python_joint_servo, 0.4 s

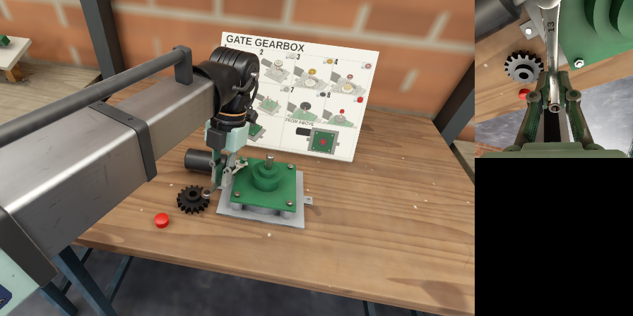R joints -9 90 113 113 -3 -102 0, 684 89 86, -19 -8 -98, 15 -99 5, 12. Torso joints 682. Base. Camera 384 -172 512, 59 44 -68, 64 -76 6
arm.servo_j([-0.159, 1.566, 0.113, 0.113, -0.054, -1.772, 0.004])
arm.gripper.move(0.012)
torso.move(0.682)
base.move(0.000, 0.000, 0.000)

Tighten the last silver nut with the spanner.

arm.servo_j([-0.158, 1.561, 0.117, 0.117, -0.054, -1.766, 0.004])
arm.gripper.move(0.000)
